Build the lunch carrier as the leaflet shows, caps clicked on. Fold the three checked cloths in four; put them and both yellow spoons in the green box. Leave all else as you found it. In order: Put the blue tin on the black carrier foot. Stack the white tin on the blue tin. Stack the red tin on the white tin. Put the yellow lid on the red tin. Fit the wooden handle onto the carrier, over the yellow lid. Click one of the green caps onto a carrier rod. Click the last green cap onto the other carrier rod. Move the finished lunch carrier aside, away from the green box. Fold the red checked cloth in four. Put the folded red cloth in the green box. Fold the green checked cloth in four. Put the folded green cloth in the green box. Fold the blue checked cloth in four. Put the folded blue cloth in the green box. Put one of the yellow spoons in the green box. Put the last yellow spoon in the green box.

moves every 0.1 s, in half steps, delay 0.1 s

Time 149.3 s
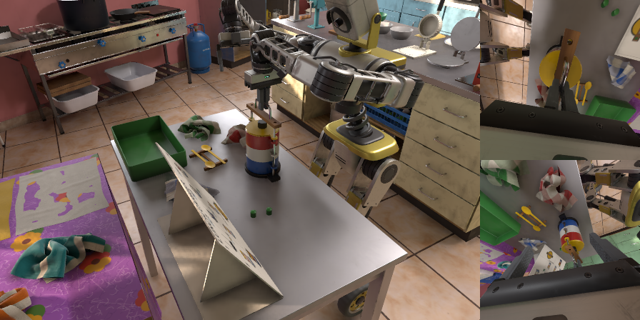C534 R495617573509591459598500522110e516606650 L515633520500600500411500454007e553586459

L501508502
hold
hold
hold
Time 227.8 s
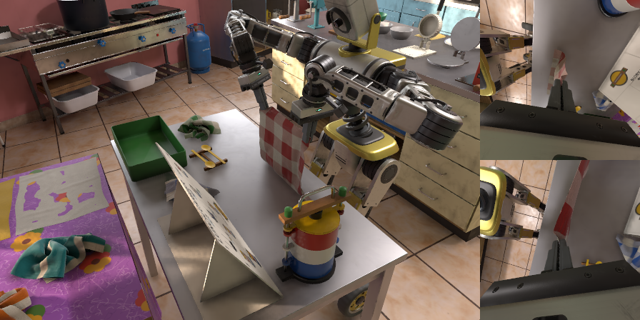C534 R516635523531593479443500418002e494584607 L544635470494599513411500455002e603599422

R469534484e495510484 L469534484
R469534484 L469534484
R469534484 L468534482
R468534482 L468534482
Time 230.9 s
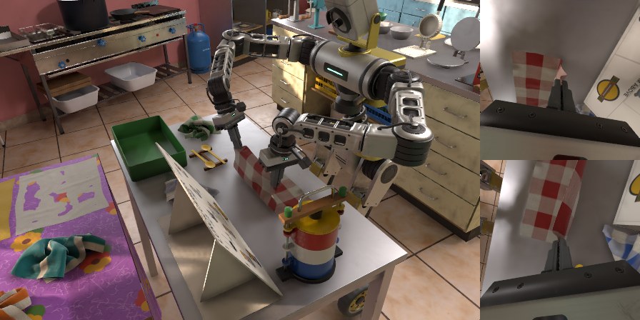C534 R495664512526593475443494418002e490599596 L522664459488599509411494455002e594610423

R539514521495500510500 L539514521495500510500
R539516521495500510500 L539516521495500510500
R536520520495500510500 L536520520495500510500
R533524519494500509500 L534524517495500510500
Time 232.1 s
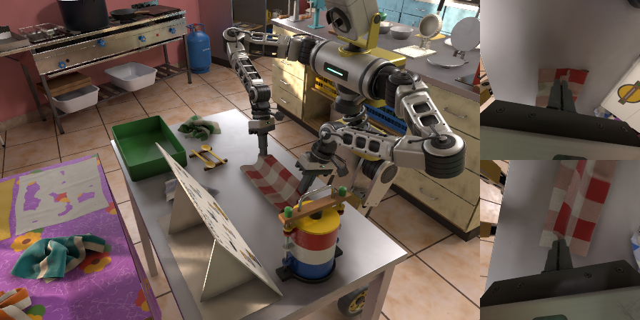C534 R517681524504593465447472420002e490600605 L544681470465594498416468457002e613617421

R513526506497500507500e498546508 L513526506496500505500
R508516505498500504500e501534509 L508516505498500504500e503506501
R504508502 L504508502e504504500
L501502502
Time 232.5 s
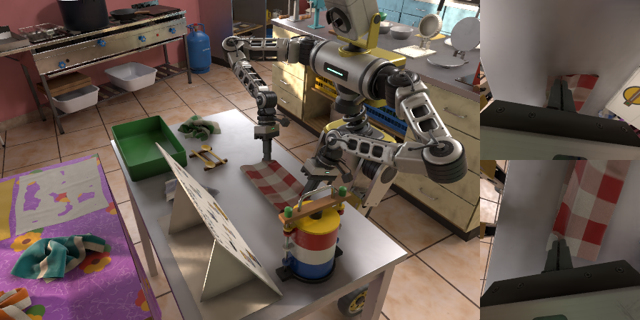C534 R520687525500593462448468421002e490609606 L547687472461592495417463458002e614620421

hold
hold
hold
R500500500500500500520 L500500500500500500520
hold
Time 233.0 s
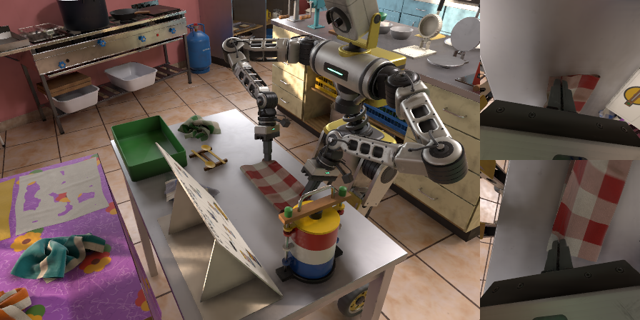C534 R520687525500593462448467421002e490609606 L547687472461592495417463458002e615621421

hold
hold
hold
hold
R501496502 L503496501
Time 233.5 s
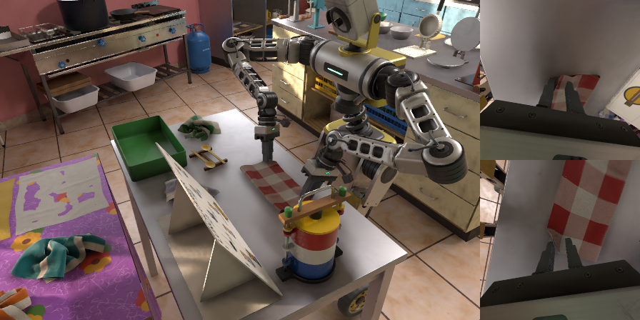C534 R520687525500593462448467421022e490609606 L547687472461592495417463458022e615621421

R504490502e503510508 L506490501502500499500
R508482505502502499500e501510513 L507482503502500496500
R511478507504500495500e503504508 L510478505502500496500
R513474506504500495500e499488506 L511476507501502494500
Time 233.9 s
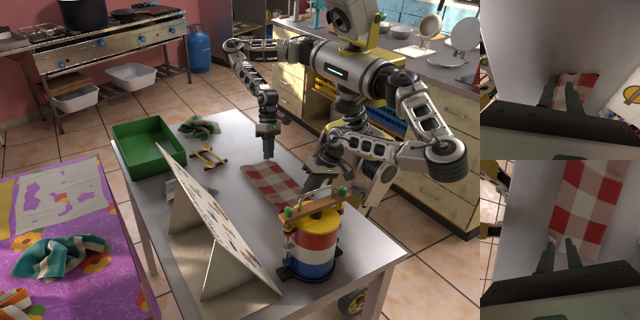C534 R521684526500593463448469421022e491610607 L548684472462593497417464457022e615619421

R514474508504500495500 L508482505502502496500
R509484504
R503494501
hold
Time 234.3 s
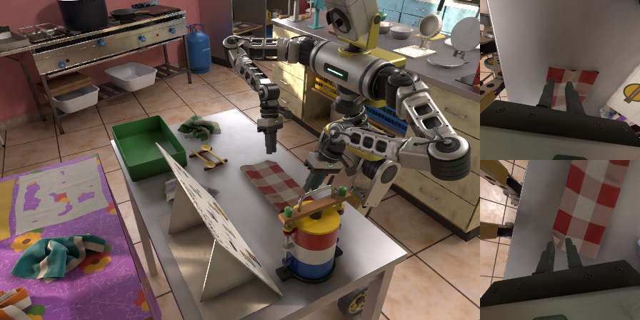C534 R524680527503594465447472420022e491608608 L550681473464593498416467458022e616618421

hold
R501496497502496499518 L501494497501500497527
R502492492504490500517 L501488494503500493524
R501484487510482501500 L501478490505498490500
R503478482515476502500 L502470485508498486497
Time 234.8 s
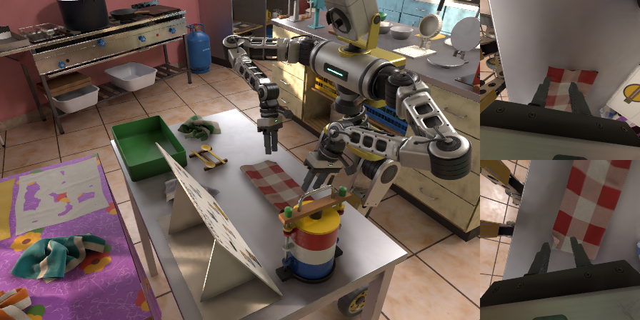C534 R524679526504594467450473418039e490607606 L550680473466594499415469457046e616617421

R503474479517472501500 L504462483508500483500
R503472479517470501500 L502460485508500483496
R502472480518470503497 L502458485508500483500
R503472479518470503500 L502458485510500482500
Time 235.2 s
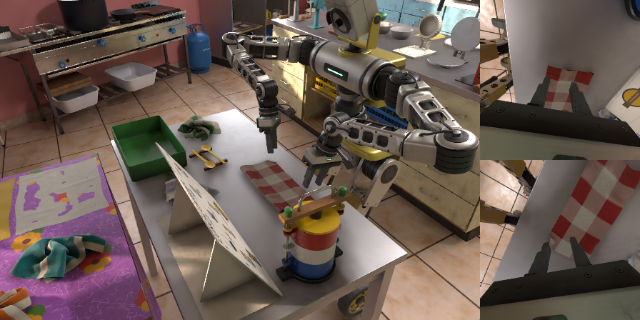C534 R524674522509597480468483407039e490601596 L550672469477597504413482455039e617613420

R504472476517470501500 L503458482510500482500
R504474476515470502500 L504460483508500483500
R504478472512468504500e509482447 L504464483507500489500
R505484466508468505500e513484445 L503466482505500492503
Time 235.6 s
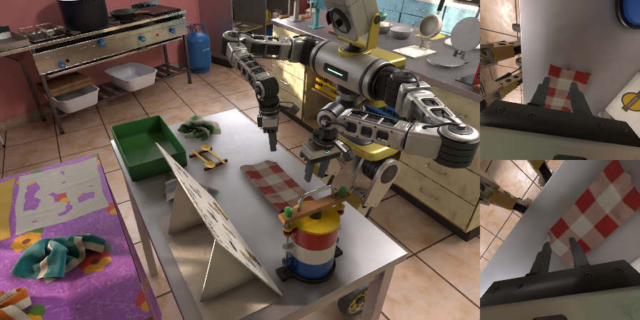C534 R525668517510599495490496401036e491597584 L551663466491599511411497454039e617609420

R508490460503468505500 L503468479
R509494457500466507503 L503470479503500501504
R507494455498466508500 L504472481
R507494455497466507500 L504472481501500502503
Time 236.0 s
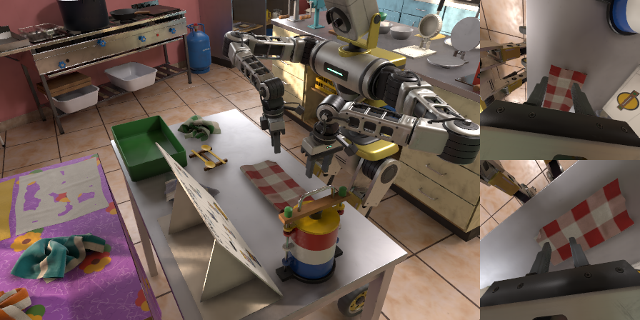C534 R526665509507600501516500401036e493595572 L552656461494599514411501454046e619607420

R507496458497468507500 L504472481
R506496464497470507500 L503476482503500501500
R504496472498478504500 L501482487
R502498480499486503500 L502488492
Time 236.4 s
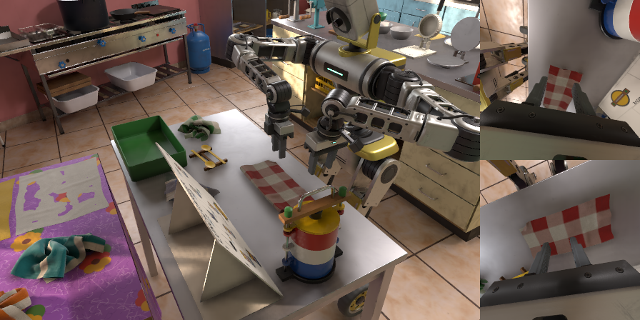C534 R528664500501600500540499408039e497595564 L552650457493599515411500455049e622606420

hold
R501500497
hold
hold
R500508500
